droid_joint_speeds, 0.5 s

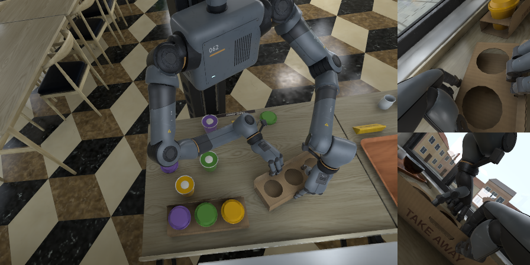R joints 40 38 -97 110 -33 -86 108, 462 -11 59, 53 -3 -85, 84 7 53, 0, tips 16 35 124, 24 51 123, 6 51 123, -13 50 120. L joints 41 32 -52 90 59 -70 9, 550 44 42, -33 10 -94, -64 70 30, 68, tips 18 9 122, 29 -107 123, 6 -44 75, -13 -41 67. Torso joints 663. Base. Camera 643 -366 881, -52 19 -83, 50 86 -11

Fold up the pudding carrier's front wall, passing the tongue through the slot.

[0.04, 0.02, 0.04, -0.01, 0.10, 0.07, -0.01, 1.00, 0.000, 0.000, 0.000, 0.000, 0.000, 0.000, 0.000, 0.000, 0.000, 0.000, 0.000, 0.000, -0.02, 0.01, 0.01, 0.01, 0.01, 0.03, -0.04, 0.31, 0.000, 0.000, 0.000, 0.000, 0.000, 0.000, 0.000, 0.000, 0.000, 0.000, 0.000, 0.000, 0.000, 0.000, 0.000, 0.000]
